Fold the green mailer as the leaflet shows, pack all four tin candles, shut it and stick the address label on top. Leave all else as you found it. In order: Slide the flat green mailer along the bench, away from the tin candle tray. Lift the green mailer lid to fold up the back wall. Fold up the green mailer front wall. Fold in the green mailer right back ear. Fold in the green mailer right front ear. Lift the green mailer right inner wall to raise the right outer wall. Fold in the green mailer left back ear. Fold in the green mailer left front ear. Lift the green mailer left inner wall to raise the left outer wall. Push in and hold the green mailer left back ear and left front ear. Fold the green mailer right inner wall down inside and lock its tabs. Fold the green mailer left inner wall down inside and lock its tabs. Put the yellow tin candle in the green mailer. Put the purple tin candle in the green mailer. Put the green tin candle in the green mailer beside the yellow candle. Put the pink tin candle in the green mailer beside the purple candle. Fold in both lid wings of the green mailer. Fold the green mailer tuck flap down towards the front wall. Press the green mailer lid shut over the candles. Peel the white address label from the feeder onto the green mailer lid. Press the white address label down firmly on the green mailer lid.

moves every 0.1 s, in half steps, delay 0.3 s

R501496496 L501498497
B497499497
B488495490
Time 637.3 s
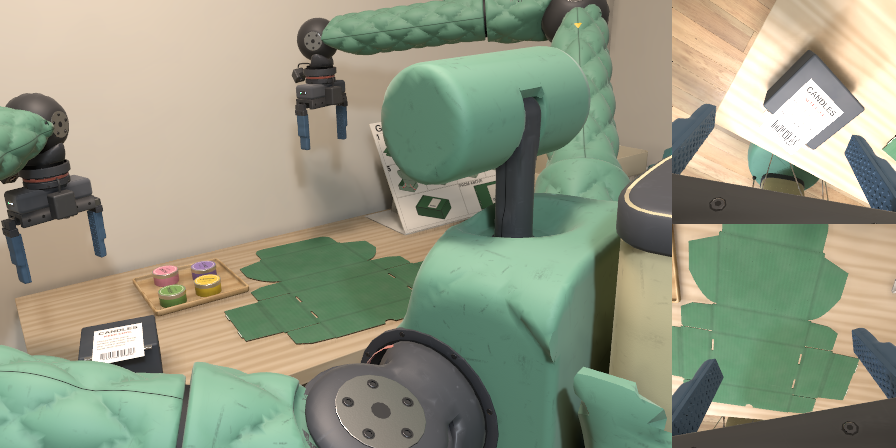C519 R489571596500600500564500576110e611509558 L391588475500600500565500576110e372553352

B475490480
B464486470
B454483462
B446481456
B443480453
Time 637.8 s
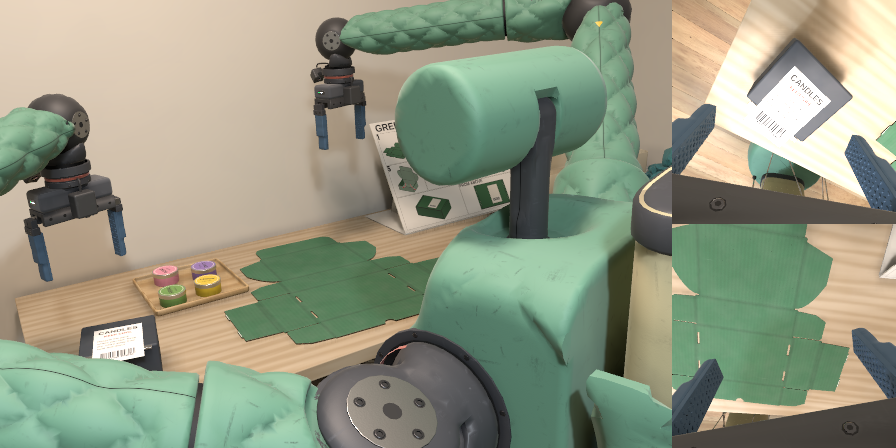C519 R504571595501600500568500574110e622509554 L401589479501600500568500574110e376553356

B441479451
R494500500 B441479451
L497498497 B446480455
B453482460
B463486469
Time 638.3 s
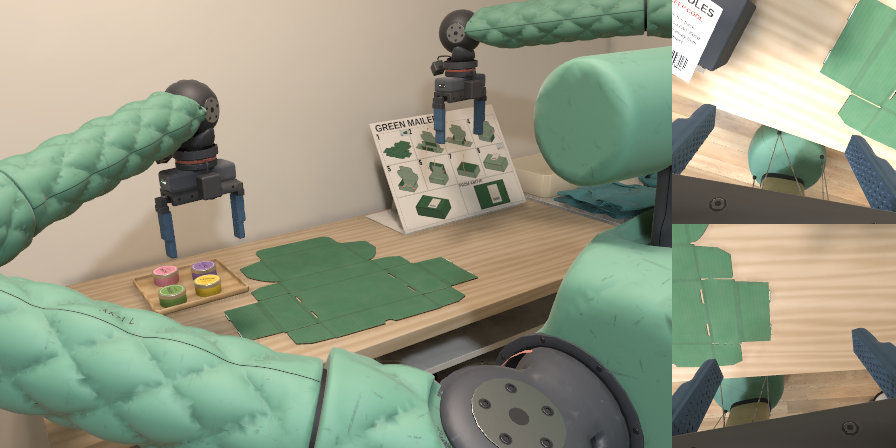C519 R562571590500600500578500563110e674509530 L443588491500600500578500562110e399553374

B473490477
B486495487
hold
hold
hold
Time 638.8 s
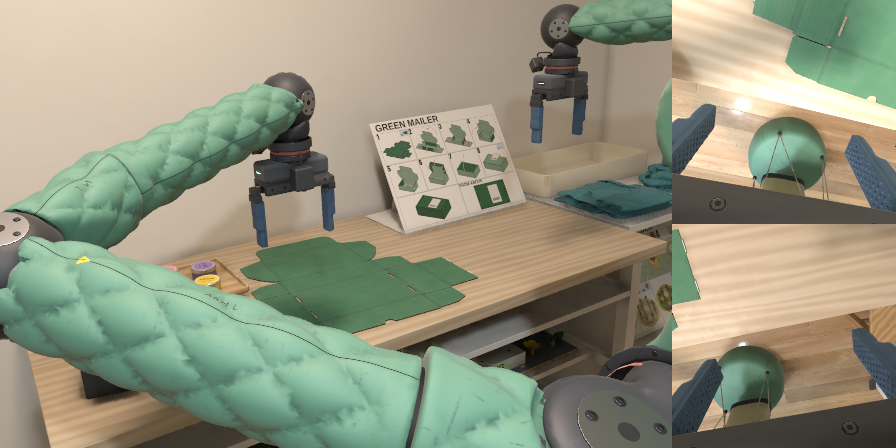C519 R611571577500600500586501551110e712509504 L480587495500600500586500551110e420554385

hold
hold
R502494495
hold
hold
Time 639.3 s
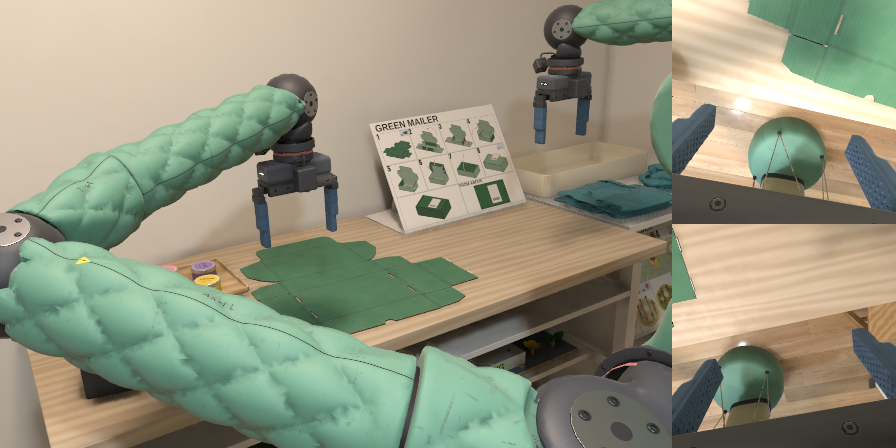C519 R612571578500600500586500551110e715510502 L480588496500600500586500551110e421553386

hold
hold
hold
hold
R502496499503500501500
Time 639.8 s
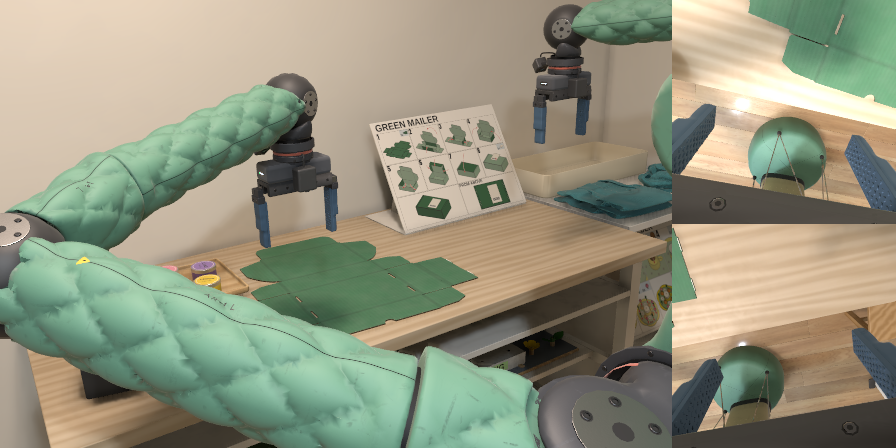C519 R612571578500600500586500551110e715509502 L480588496500600500586500551110e421553386

R504494501
R506492500503498501500
R507492502505498502500e492496503
R507492502505500502500e494494500
R510490503507500502500e496496499
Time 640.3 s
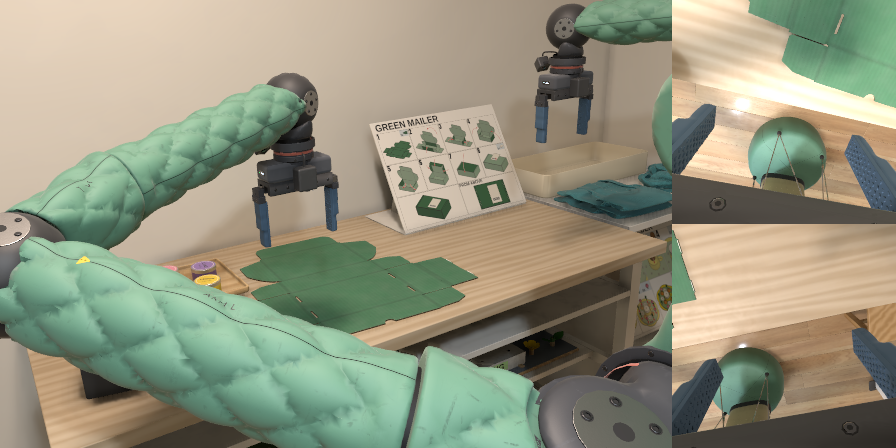C519 R613570578499600501586500551110e716510502 L480588496500600500586500551110e421553386

R512490504508498504500
R513490506508496504500e503500497
R515488507510496503500e502496495
R515486507510498505500e504498494
R517486507510498505500e508500493
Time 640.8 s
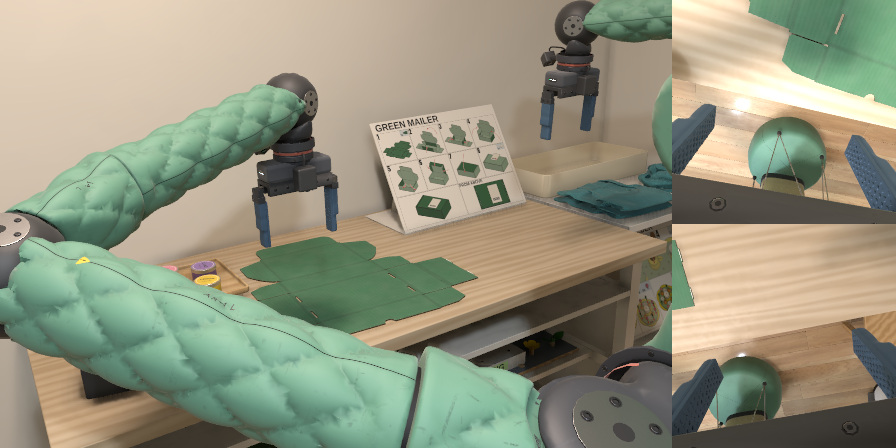C519 R615569579497600506585500552110e719510500 L480588496500600500586500551110e421553386

R520486508512496504500e508500493
R520486510514496504500e512500492
R520484510515496505500e511500490
R520482510515494505500e513502489
R523480511515494505500e517504488
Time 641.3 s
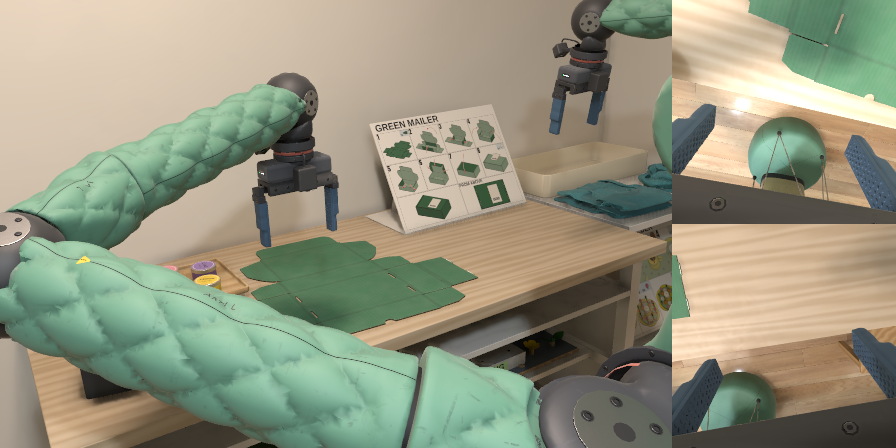C519 R620567582492599515584498555110e724510495 L480588496500600500586500551110e421553386

R525482510515494505500e517504488
R525482510517494507500e520504485
R524480508519494506500e520506485
R522478509519492506500e520508485
R522478509519492506500e520510485
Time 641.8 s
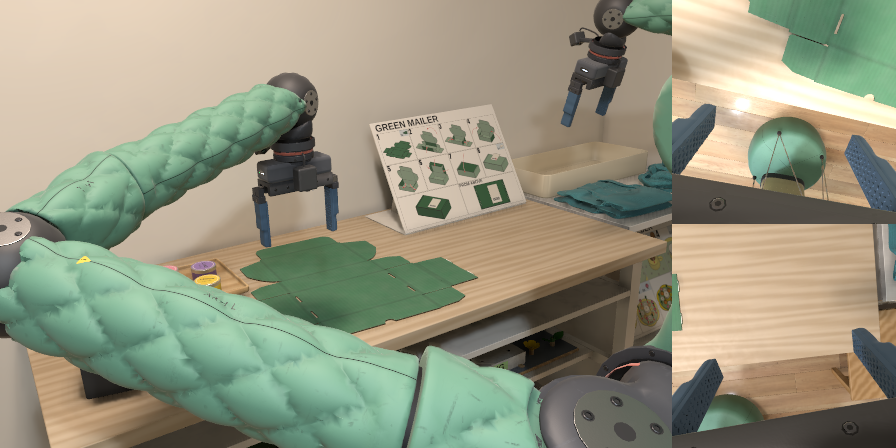C519 R626563586486595529580494559110e731511489 L480588496500600500586500551110e421553386

R524478508521492505500e524510483
R524478507521490505500e526512483
R524478507521490505500e524514483
R524476507522490507500e524516483
R521474505524490507500e526518484
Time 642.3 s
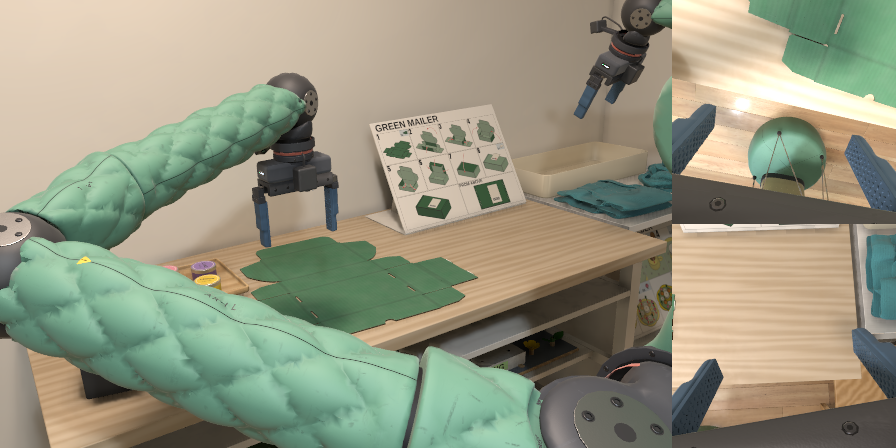C519 R633558590478587545576487563110e740514482 L480588496500600500586500551110e421553386

R520476502524488507500e526520484
R518476502525488504500e526522484
R517476500525488504500e524524485
R516478498525486504500e524524485
R514478497525486504500e524524485
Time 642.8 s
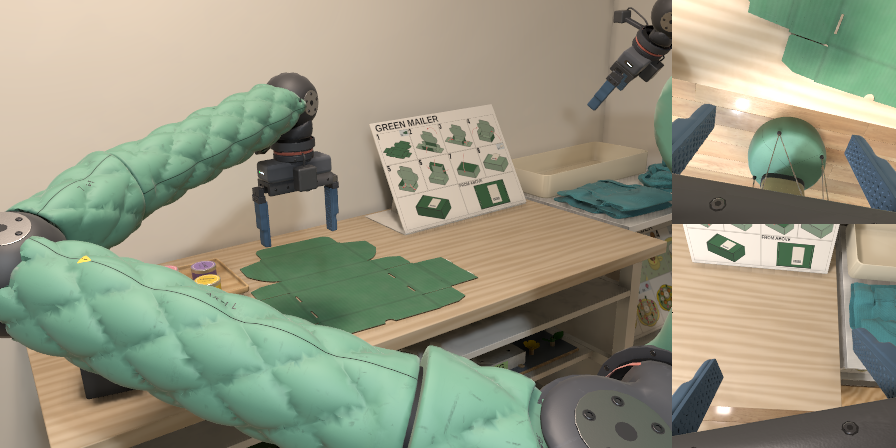C519 R639552592467574559570478567110e750520475 L480588496500600500586500551110e421553386

R513482495527486503500e523526488
R513484495526486502500e523528488
R513488493528486501500e521528488
R513492493527486499500e519528489
R511494494527484499500e520530491
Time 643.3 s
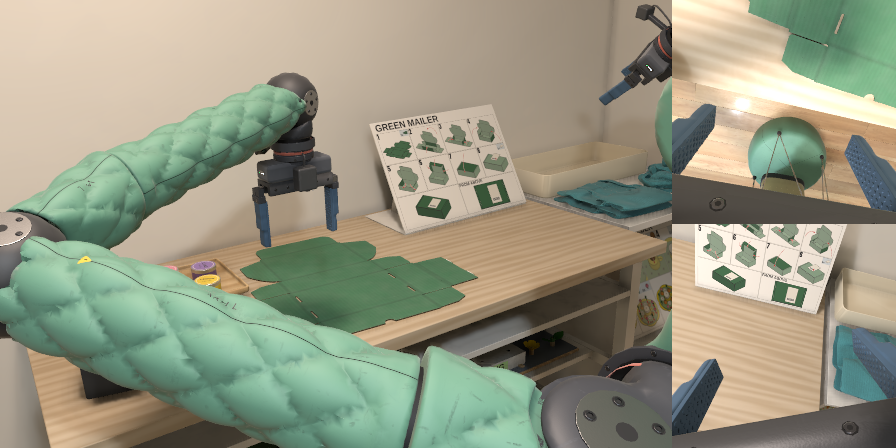C519 R643548592457557570562463569110e759528468 L480588496500600500586500551110e421553386

R511496494529484498500e519534493
R511496494531484498500e520538495
R509496495535484496500
R506490498539484495500
R501484497541482496500e517556511
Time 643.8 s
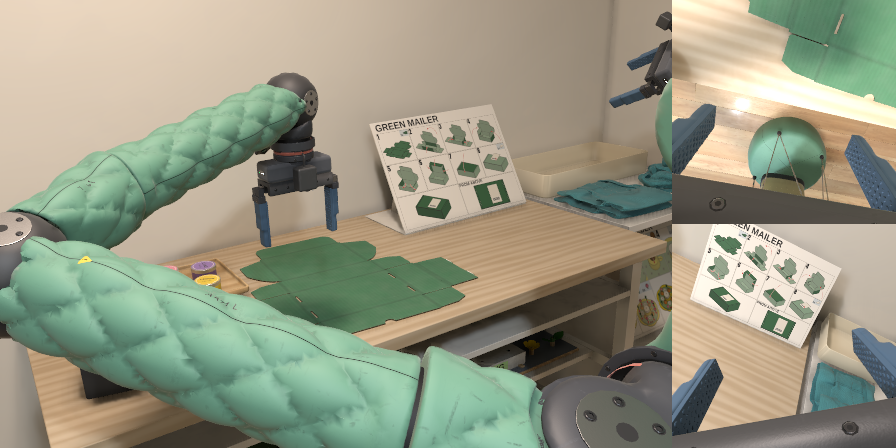C519 R647547591447539575552445565110e766537462 L480588496500600500586500551110e421553386

R494480496543482496500e515564520
R489476493547482494500e514572527
R483472489549480495500
R475472483551480495500
R469474477553480494500
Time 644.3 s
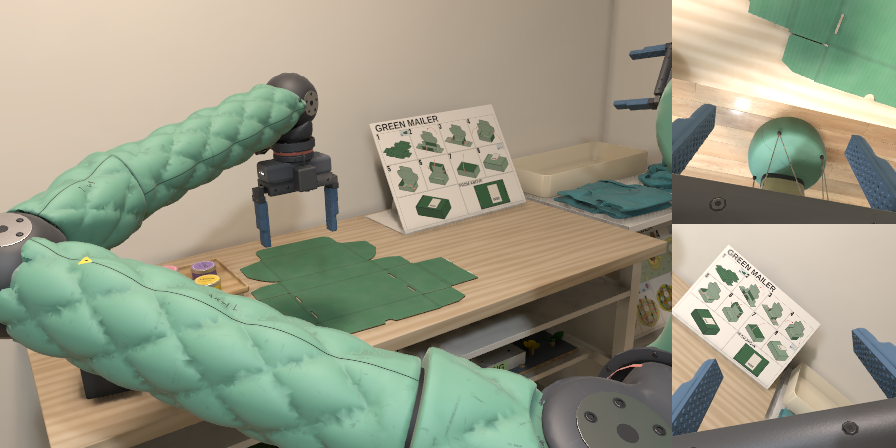C519 R647544591436513575539421547110e771549461 L480588496500600500586500551110e421553386

R462474471555478493500
R458476464554478492500
R452482453556478491500e489560546
R447486446556478491500e486562550
R442492442556476491500e481556553
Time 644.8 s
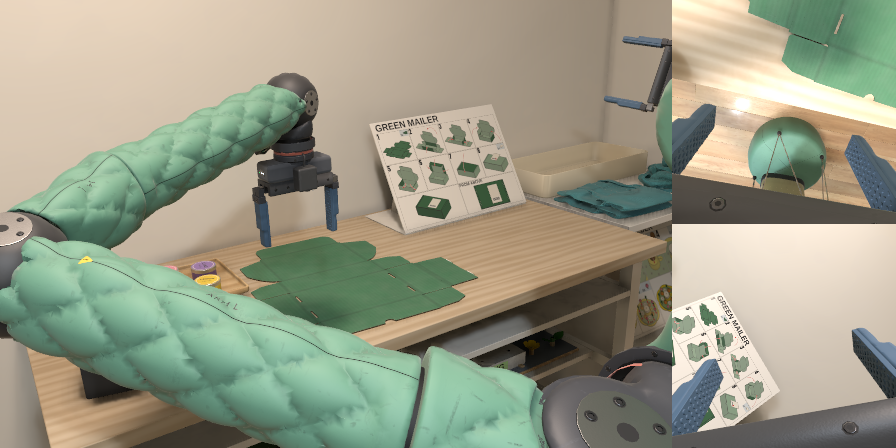C519 R640538587423486562529405514110e774566467 L480588496500600500586500551110e421553386

R443498440554476490500e476546553
R441502434555474489500e476544553
R439508430555474489500e471540557
R439514428554474490500e469534556
R440520426554474490500e467532556
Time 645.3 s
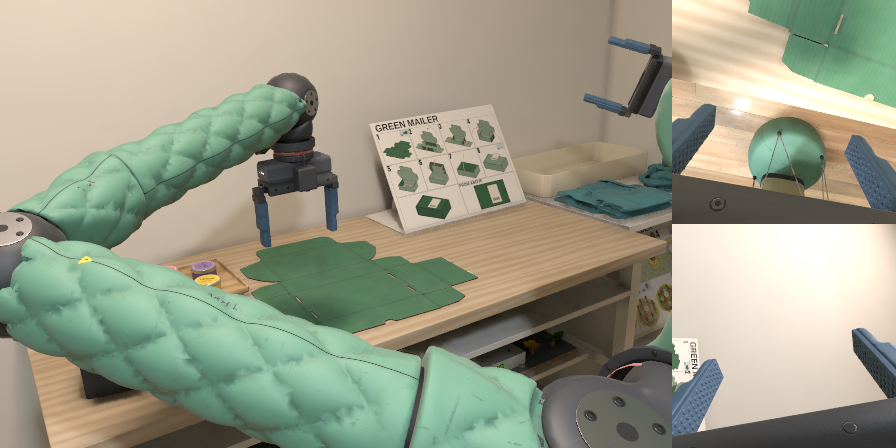C519 R626536574411469532521407469110e770580478 L480588496500600500586500551110e421553386

R442526425553474488500e464528555
R444532426555472487500e460526556
R447536427555472487500e458518557 Le503500509
R450542431552472486500e458514555
R448546423558468484500e453508559
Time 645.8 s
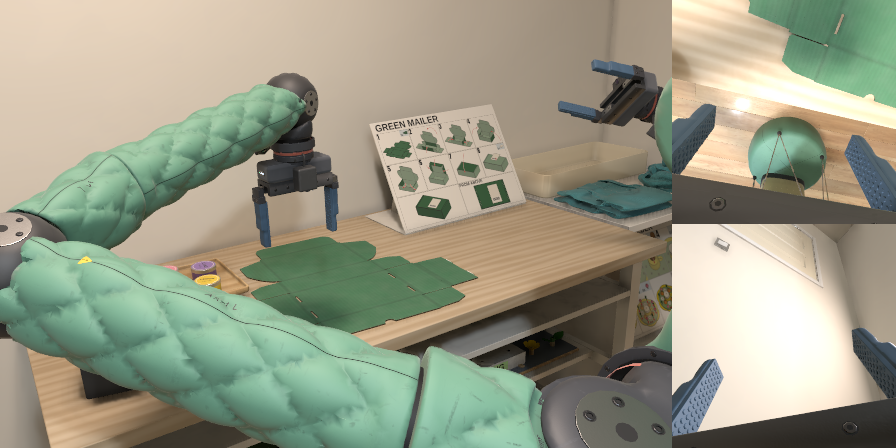C519 R609541555404472494524430432110e764588490 L480588496500600500586500551110e421553386

R446554424562466483500e450500562 Le503498508
R457556439554470483500e455498552
R469552447549472483500e457496547 Le500512513
R473552454547472483500e455490546
R477552464545474484500e456490543
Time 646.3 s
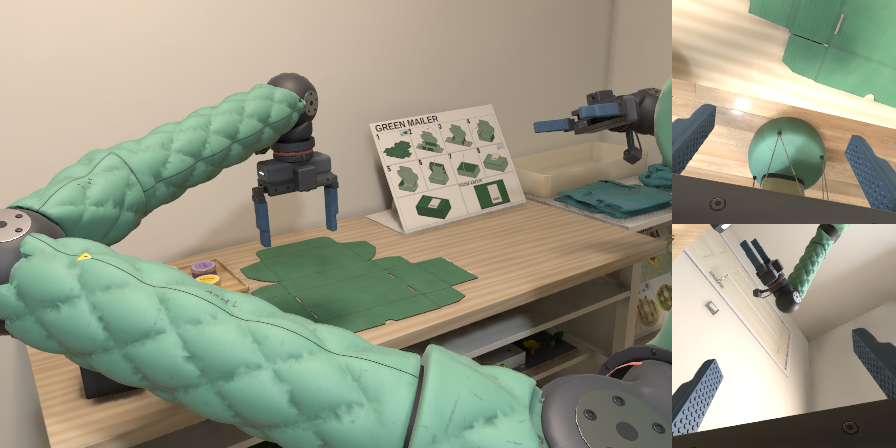C519 R595555537409499459539468414110e754590503 L480588496500600500586500551110e421552386

R478552467545474482500e454486544
R484550474543476483500e454482539
R489548481543476483500e459474534
R491548486542476481500e459472534
R495540493540478480500e457480534
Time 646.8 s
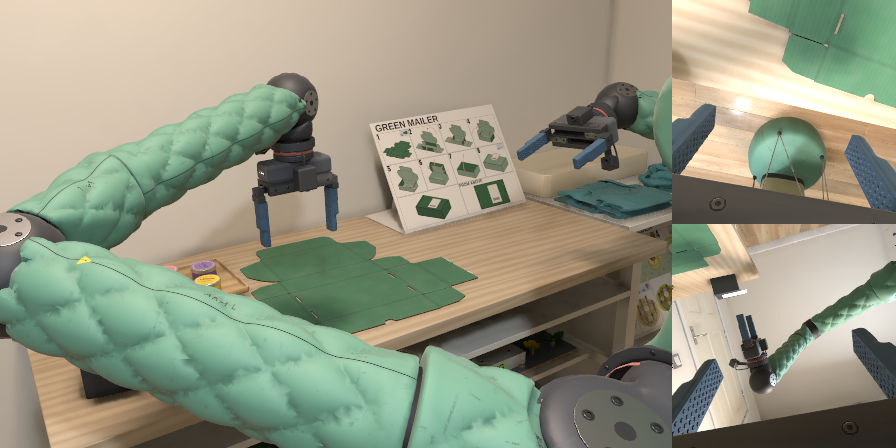C519 R588570527424534445558498419110e744587513 L480588496500600500586500551110e421553386

R497536497538478480500e458476532
R501538502536478481500e462470526
R502530506534480482500e464470523
R503524509533482480500e462470524
R505522513531484481500e463472521
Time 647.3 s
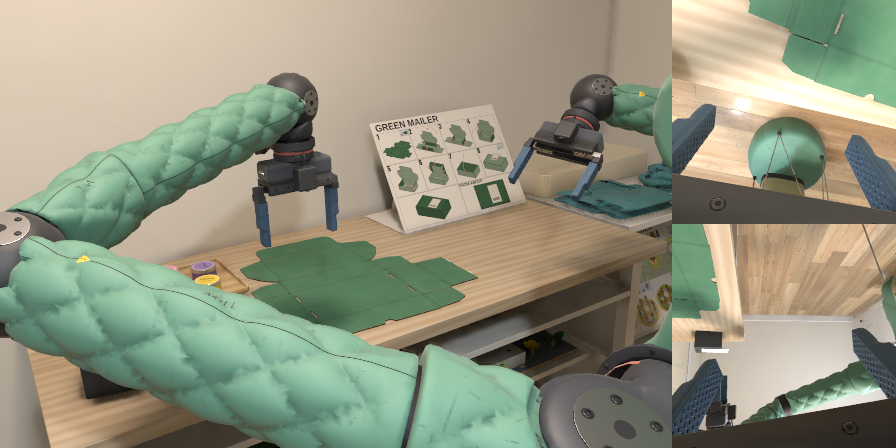C519 R587583525445566449575513436110e735580520 L480588496500600500586500551110e421553386

R505518515529484481500e467474520
R508514516529486481500e468474518
R508508516528486482500e469470515
R508506516524488483500e473476514
R508502516522490484500e473478514
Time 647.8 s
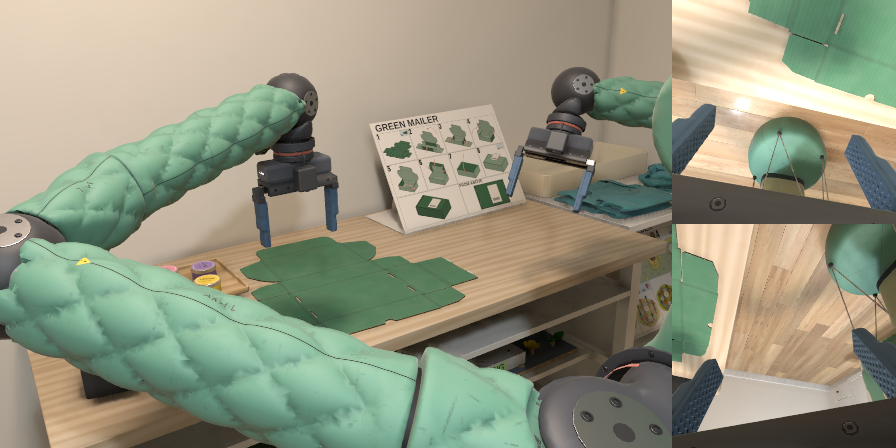C519 R588590529466587464587515453110e728572525 L480588496500600500586500551110e421553386

R508500516522490484500e470474512
R508498516520490485500e472478512
R508496516519492487500e475478509
R507494514517494488500e479480507
R508492512515494488500e479482507
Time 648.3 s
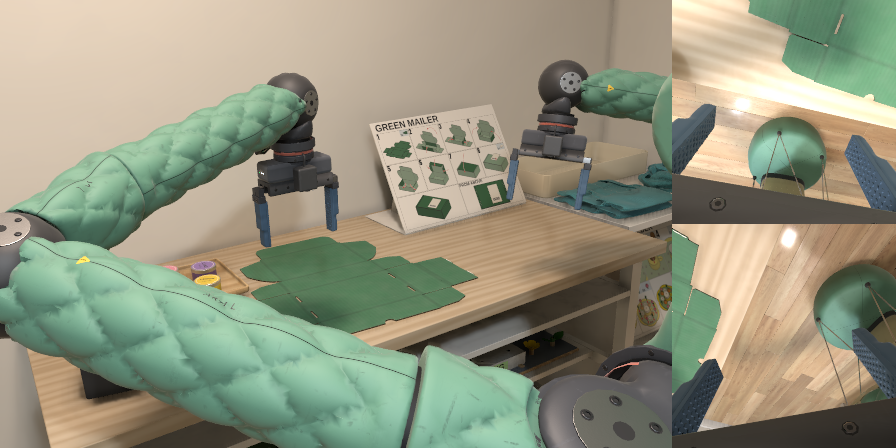C519 R590592534481596479593510465110e723565527 L480588496500600500586500551110e421553386

R506494511513496489500e480486509
R505492509512496492500e481486507
R505494509510496492500e483488506
R505494507508496493500
R502492506507498495500
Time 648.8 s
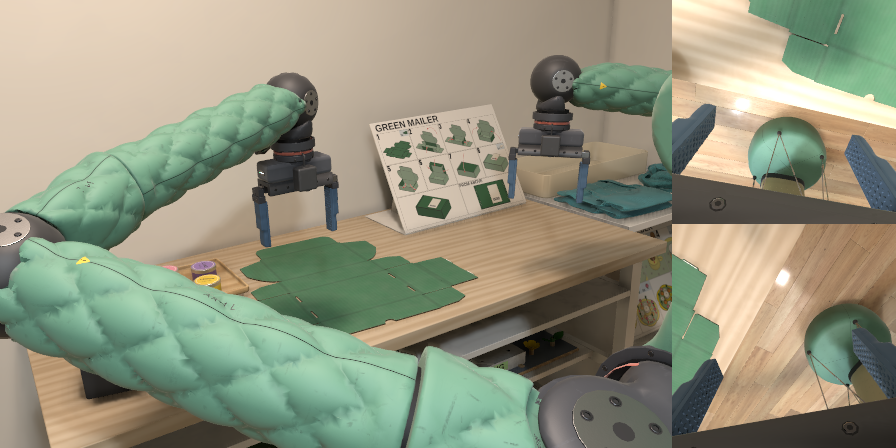C519 R593591539494600494596504472110e719560528 L480588496500600500586500551110e421553386

R503494501505500496500
R502496499503500497500
hold
hold
hold
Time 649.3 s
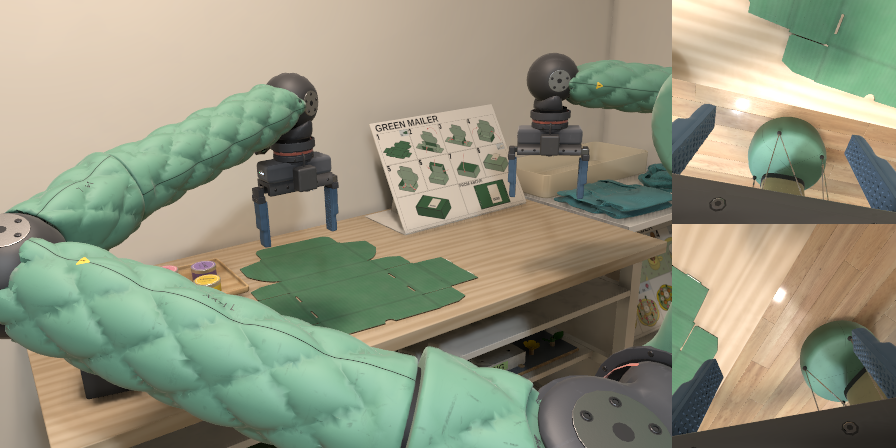C519 R594590541499600499597501474110e718557528 L480588496500600500586500551110e421553386

hold
R501494496
R500494494
hold
R499496496
hold
R498498501500500500460 L500500500500502500500
R479504520500508500460 L509512514500514500500
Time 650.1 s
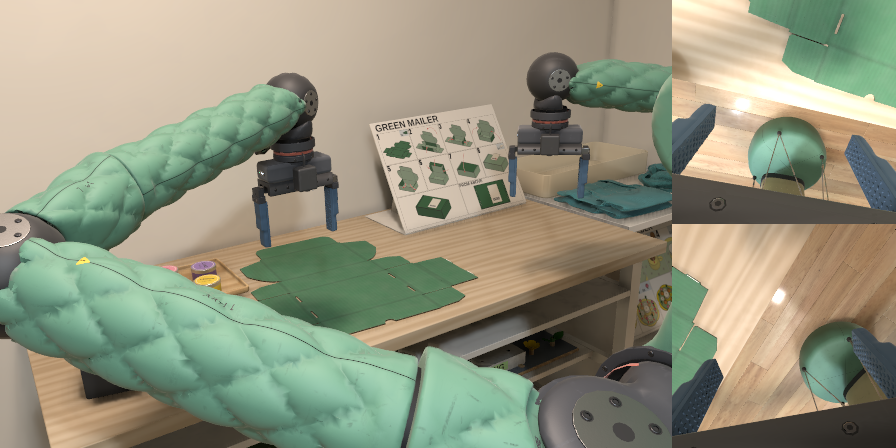C519 R594590540500600500597500474110e717557528 L480588496500600500586500551110e421553386

R458514542499520498460e449490524 L520526533500530500500
R436524565499530498460e426484532 L527542552500544500500
R425530577499536498478 L533550563500554500500
R419532583499540498500 L539554569502560499500e523528585
R418532586501540497500 L542554570502562499500
R419530583501540497500 L538550567502560499500
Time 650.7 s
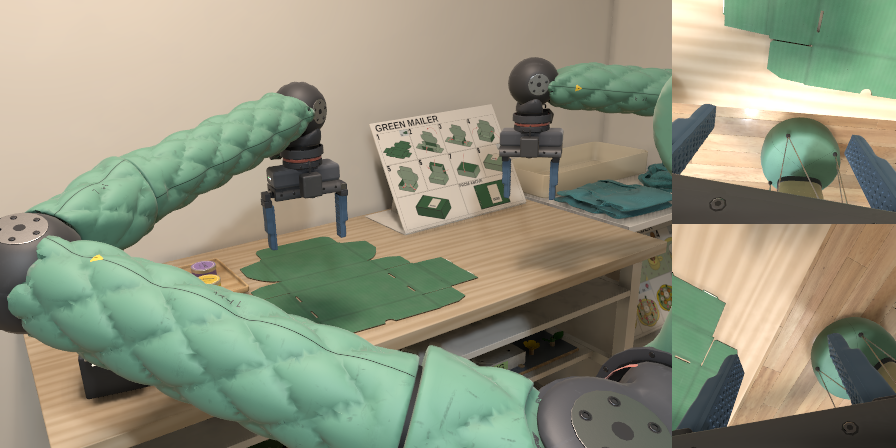C519 R588592547501600499594499465072e709555532 L483592501500600499593500537110e422556394

R419530583501540497500e392502531 L538554567502560499500
R418530586501540497500e388500526 L539554569502562499500
R416530587502542499500e383506524 L540556571501562502500
R416532587502542499500 L540554571503562501500
R417532589501540497500 L542554570502562499500e545536580
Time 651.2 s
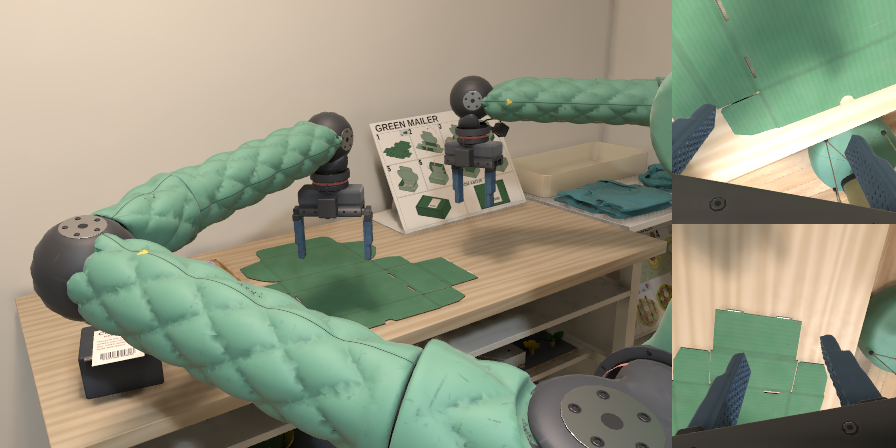C519 R566602571503600497575496434060e685554541 L493607520500600500598500482110e429564414

R417530584499538498500 L536552568502560499500
R422528580502538499500 L535550564502558499500
R431526571502534499500 L532544555500550500500
R445520555502528499500 L526532544503538501500
R468508530502516499500 L514516523503522501500
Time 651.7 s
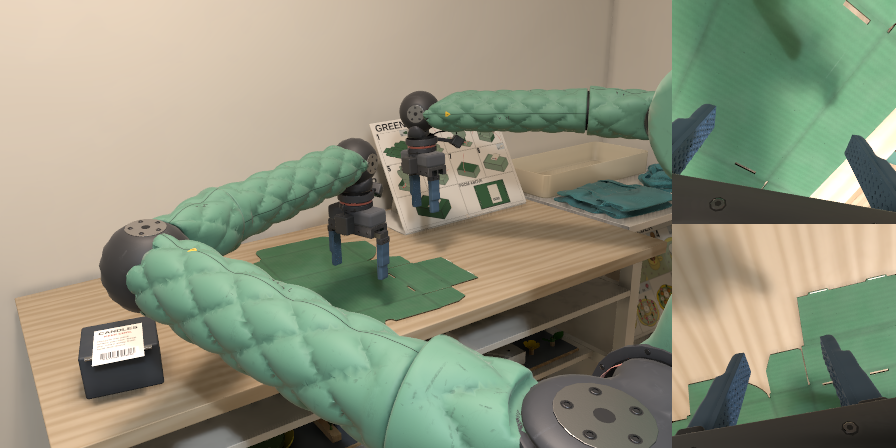C519 R542612598504600494541493409060e655557546 L505624542500600500568500427110e439572434

L506504504
R501494497 L501496497
hold
hold
hold
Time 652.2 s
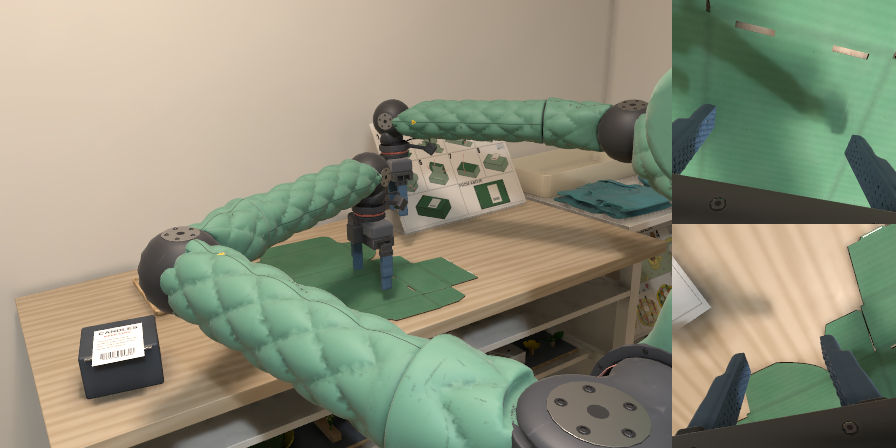C519 R530617610504600493522493403060e637561546 L511633552500600500543500410110e446577443

R497498499
L499496496
R499496498 L498494494
hold
hold
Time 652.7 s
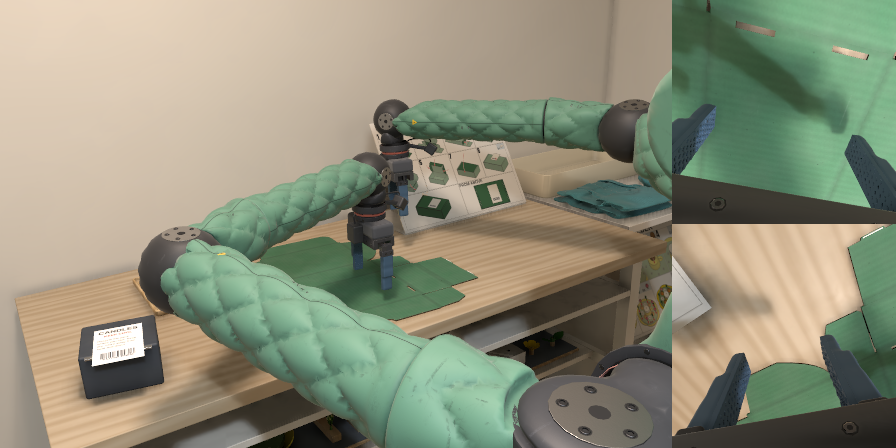C519 R530617610504600494522493403060e637561546 L511633552500600500544500410110e446577443

hold
L502514499
L502528499e509522514
L502528499e508518512
L499514498
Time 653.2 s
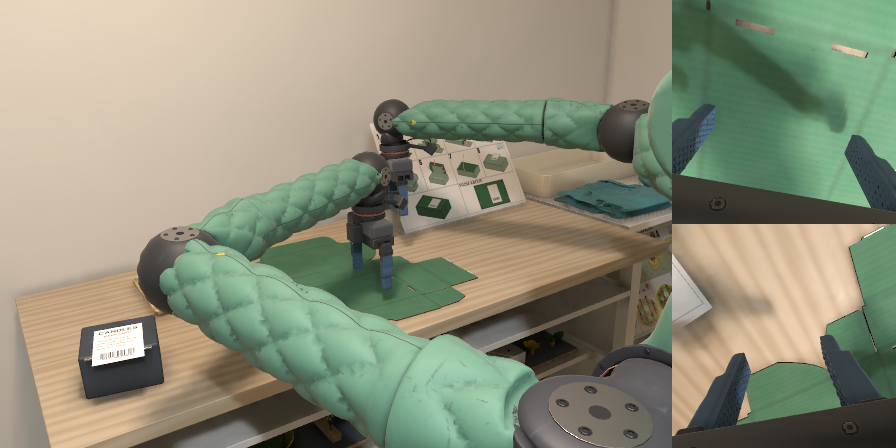C519 R530617611504600494522493403060e637561546 L510633552500600500544500410110e446577443

L499510498
L499508496
L501504497
hold
L499504498
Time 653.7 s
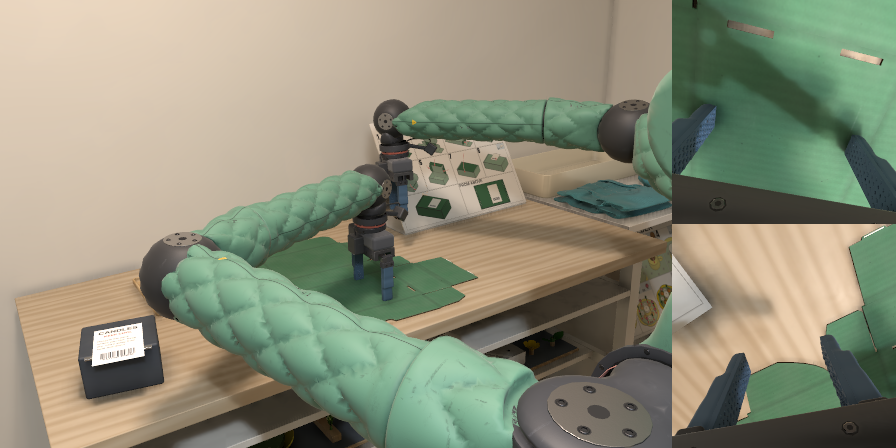C519 R530617611504600494522493403060e637561546 L511639552500600500544500410110e446579443

hold
R499498498
R501506497 L499508498
R501514496 L499512498
R501516497 L499518498
R499518498 L503522497
R499520498 L515522495
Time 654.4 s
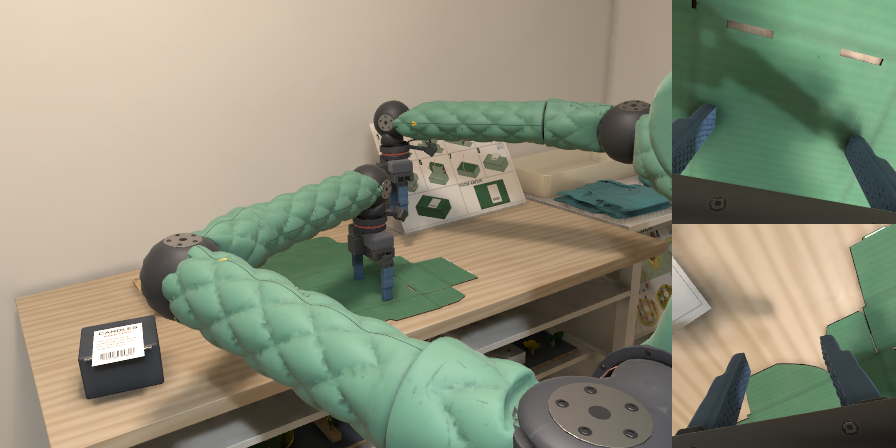C519 R530618611504600494522493403060e637561546 L511639552500600500544500410110e446580443

R499524498e479520501 L533522493500498500500
R502524499e481518500 L557522488500496500500
R504524499 L576522486500496500500
R504524499 L590522485500494500500
R502496499 L498498501500500500500
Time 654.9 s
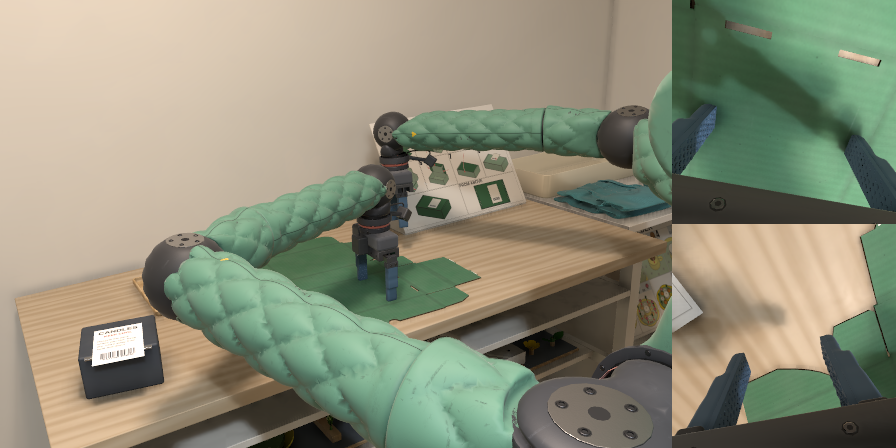C519 R530625610504600494522493403060e637564547 L514639551500600500545500411110e447580444

hold
hold
hold
hold
hold
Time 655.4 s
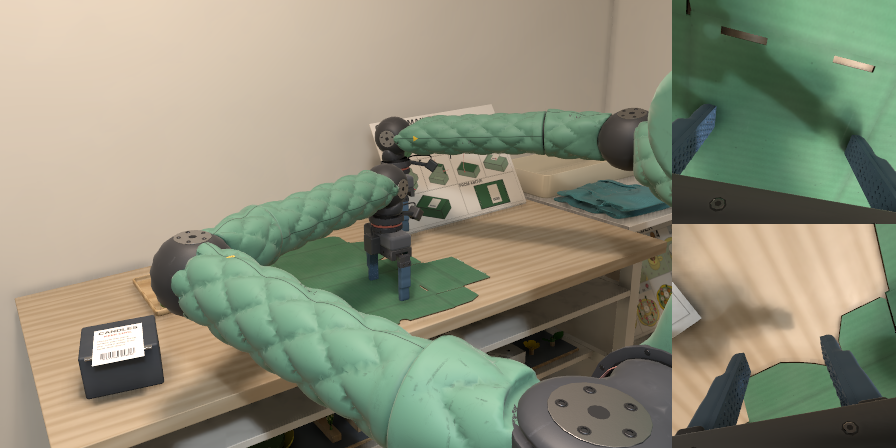C519 R531627611504600494522493403060e637565547 L519639551500600500545500411110e449580446

R499500496 L501502497
R499502496 L499504498
R499504496 L499508498
R499504498 L499512496
L503512497
R499502498 L507512495500498500500
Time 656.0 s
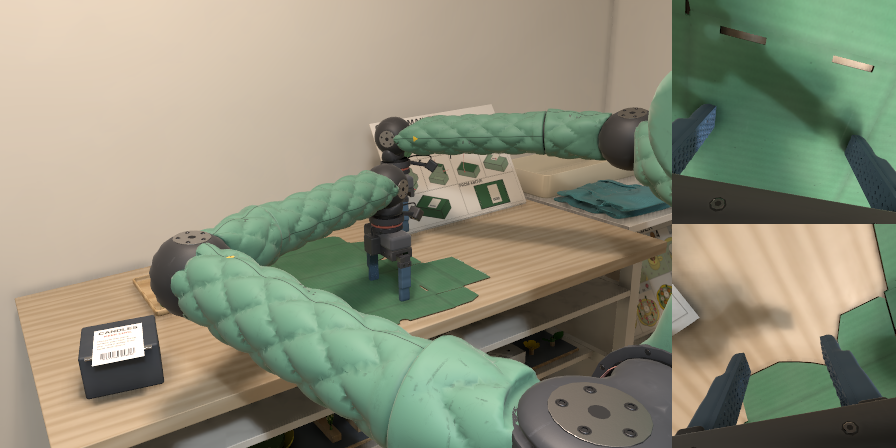C519 R530627610504600494522493403060e637565547 L519639551500600500545500411110e449580446

L513512493
R501500497 L515512495
R501500497 L517512494
L517512494
R499500498 L517514494500498500500
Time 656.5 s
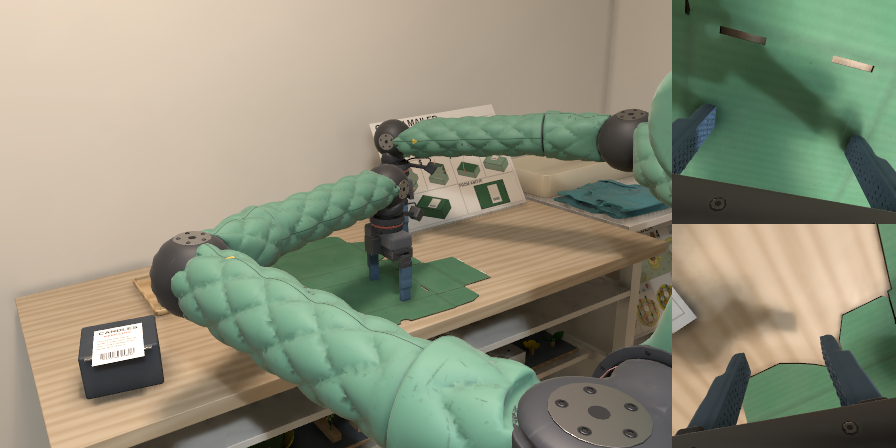C519 R530628610504600494522493403060e637566547 L519639551500600500546500411110e449580446

L517514494
R499500496 L517514494
L516514497
R501500497 L516514497
R501500497 L517514494500498500500
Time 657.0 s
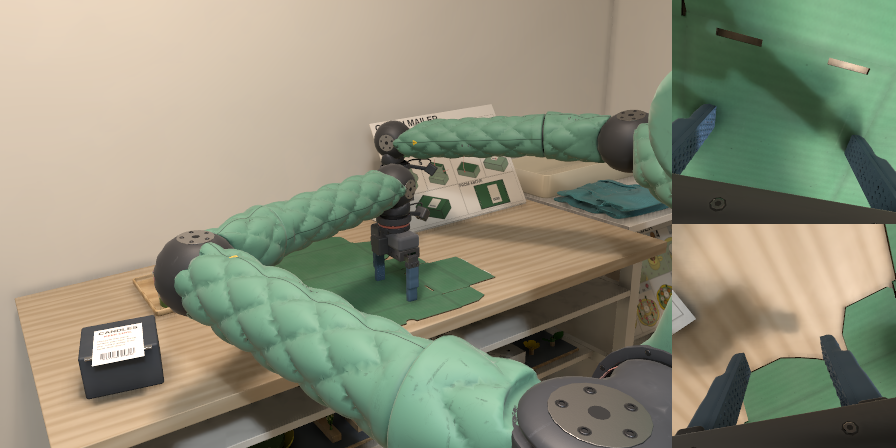C519 R530629610504600494522493403060e637566547 L523639550500600500547500412110e450580447

R499500498 L517514494
R499500498 L517514494
L517514494
R501500497 L517514494
L517514494500498500500
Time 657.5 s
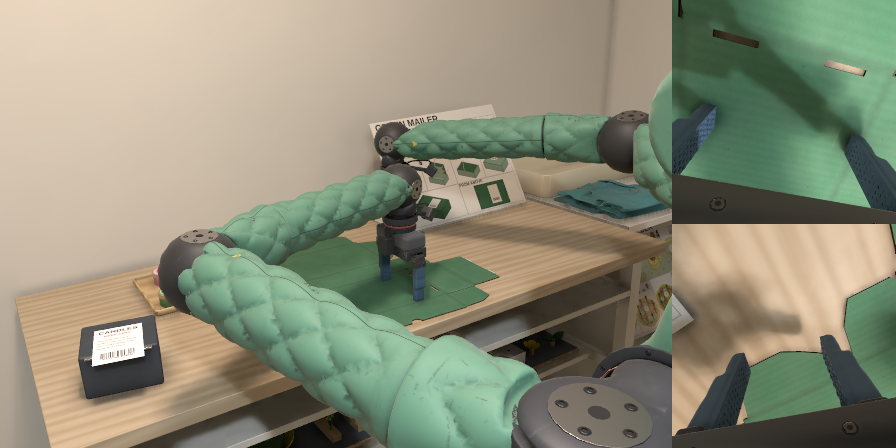C519 R530630610504600494522493403060e637566547 L526639550500600500548500412110e451581448

L517514494
R499498498 L518514496
R499500498 L518514496e510512511
L515514495e510510511
R499498498 L515514495
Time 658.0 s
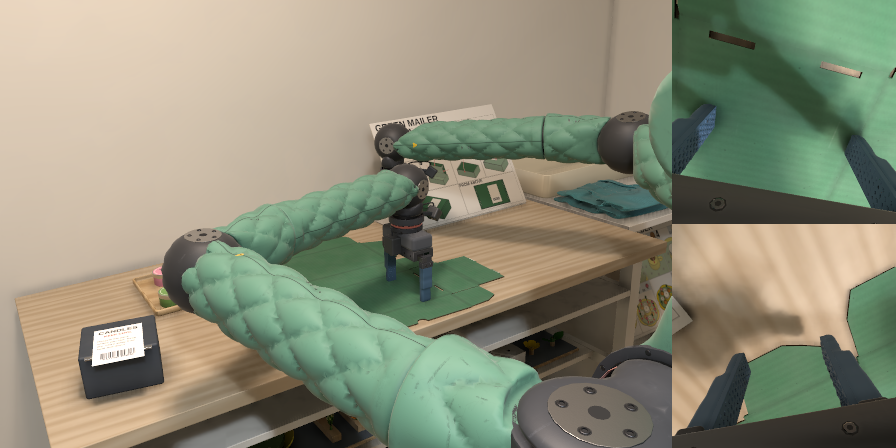C519 R530631610504600494522493403060e637567547 L529639549500600500548500412110e452581449

R499498498 L517514494500498500500
R499500498 L517514494
R501500497 L517514494
L517514494
R501498497 L517514494
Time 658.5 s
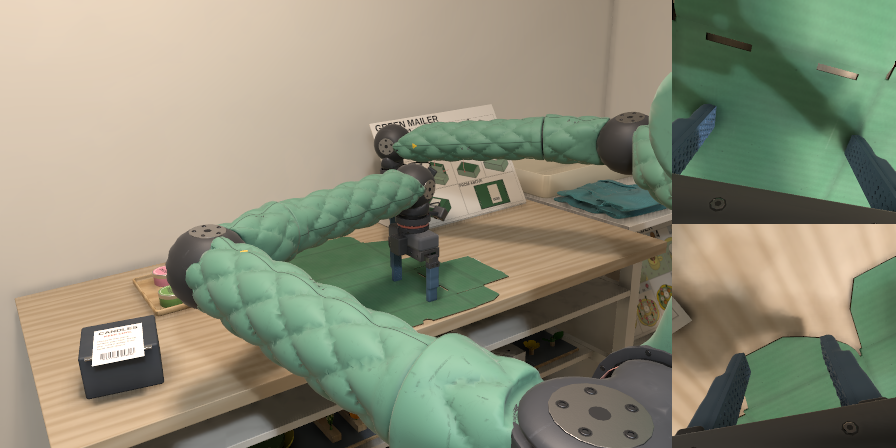C519 R530631610504600494522493403060e637567547 L532639549500600500549500413110e453580450

L517514494
R499500496 L517514494500498500500
L517514494
R499500498 L517514494
L517514494
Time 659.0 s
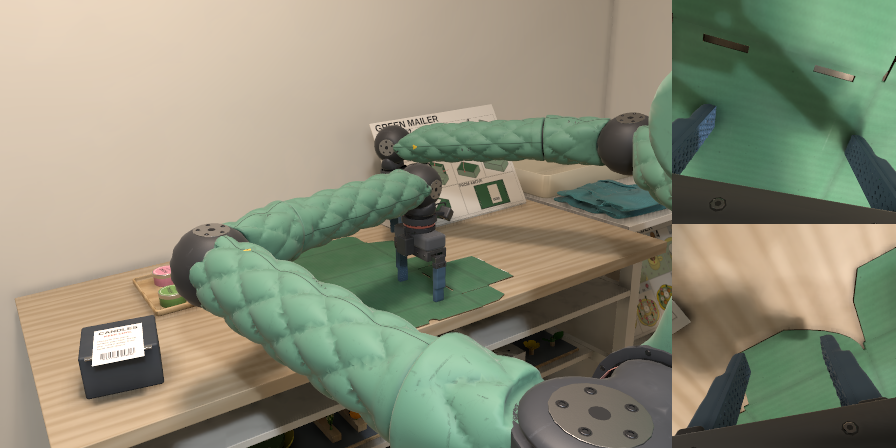C519 R530632610504600494522493403060e637567547 L535639548500600500549500413110e454580451

L517514494
R501498497 L517514494500498500500
L517514494
R499500498 L517514494
L515514495
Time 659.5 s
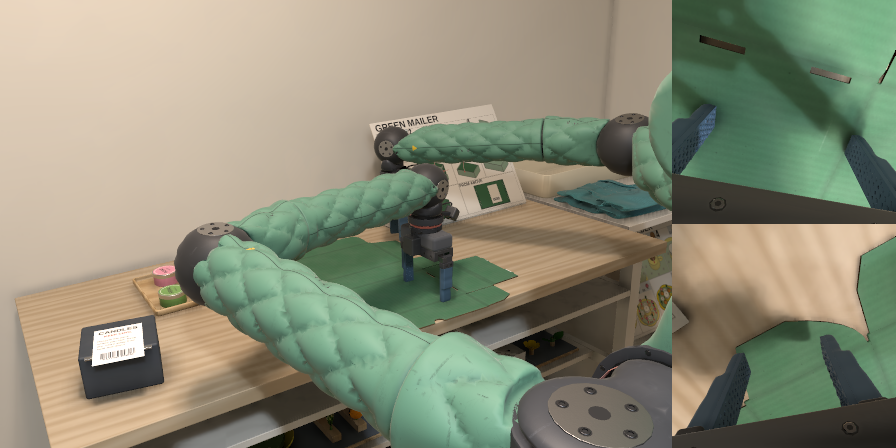C519 R530632610504600494522493403060e637568547 L538639548500600500550500414110e455580453

R499500496 L515514495
L515514495
R501500497 L517514494500498500500
L517514494
R499500498 L517514494
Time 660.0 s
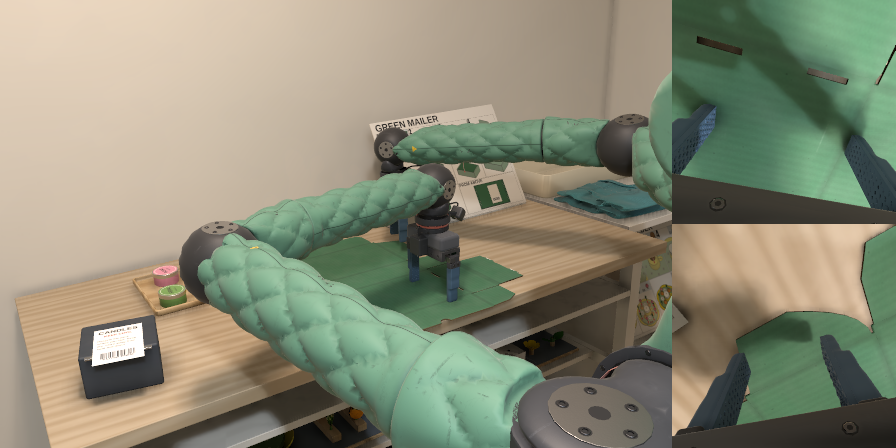C519 R530633610504600494522493403060e637568547 L541639547500600500551500414110e457580454

L513514495
hold
hold
hold
hold
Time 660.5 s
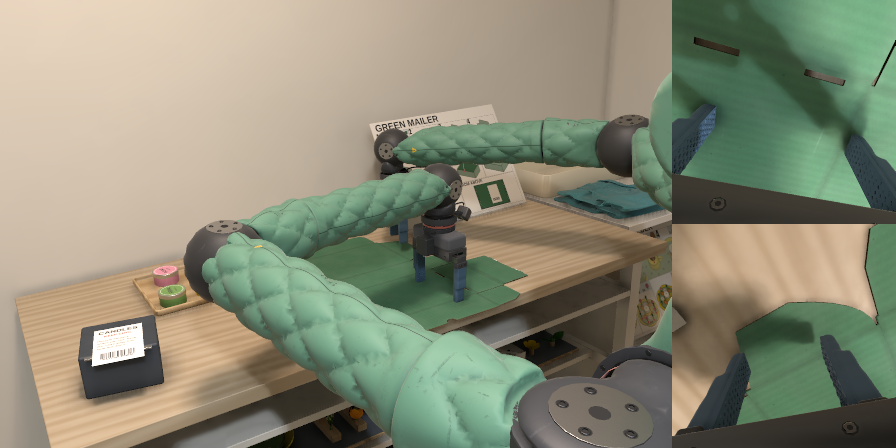C519 R530634610504600494522493403060e637568547 L544639546499600500552500415110e458580455

hold
R501496496
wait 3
L503514497
L501516496
L504516492501498497500
L509516490
L512516487500496500500
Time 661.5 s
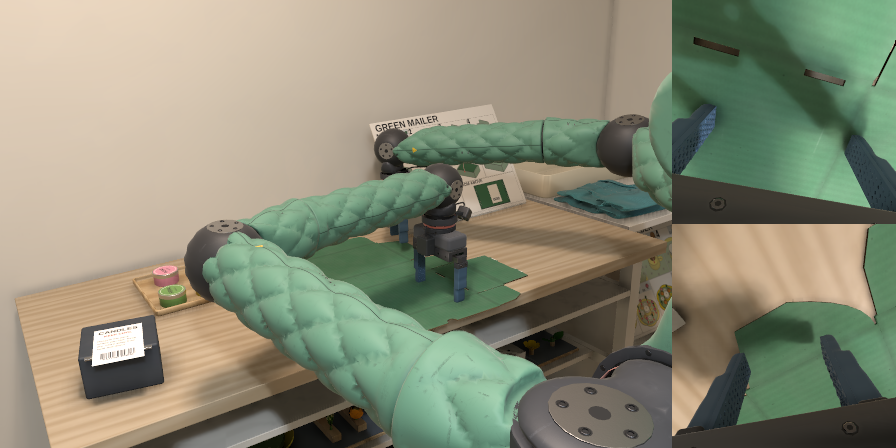C519 R530634610504600494522493403060e637568547 L544639546499600500552500415110e458580455

L516516486e506508506
L516516486500496500500e507514508
L514516487e507516508
L509516490500498500500
hold
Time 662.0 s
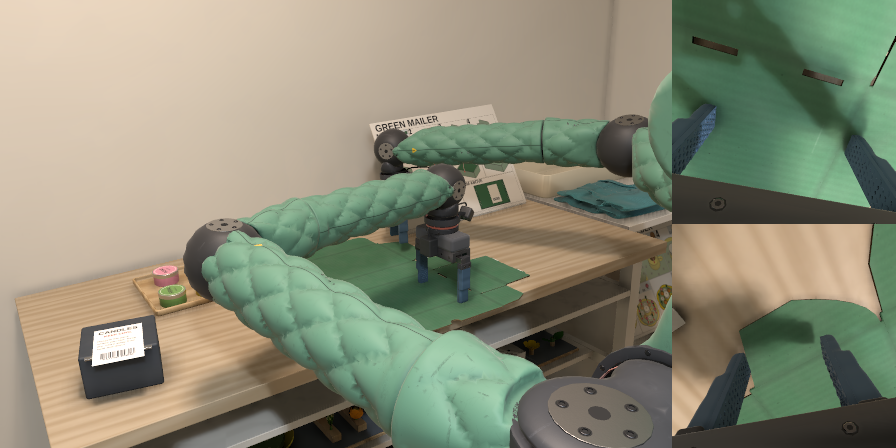C519 R530634610504600494522493403060e637568547 L546639545500600500554500416109e458579455

L504516494
hold
L504514494
L504504494
L502490495
L486472503500502500500
L467462509502506499500
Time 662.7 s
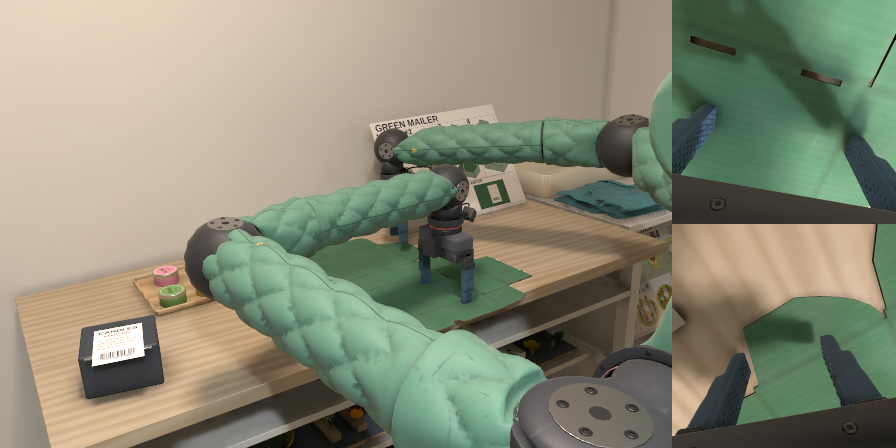C519 R530634610504600494522493403060e637568547 L547639544500600500554500416109e458579455

L462486511502508499500
L467518509500508500500
L480528505
L492524501
L499520498
